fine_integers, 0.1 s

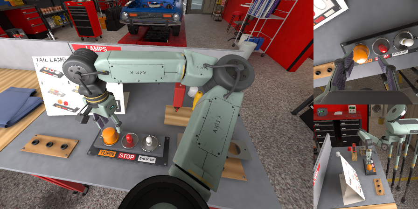R 481 223 123, 0 0 -100, -28 -96 0, 66. Base. Head 8 45. Camera 236 11 509, 70 9 -71, 13 -99 0
48148,22259,12266,-31063,4465,-1,6607,0,0,0,1323,7854

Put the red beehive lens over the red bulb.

49092,17442,12366,-31044,4682,12,7562,4,-3,0,1335,7851
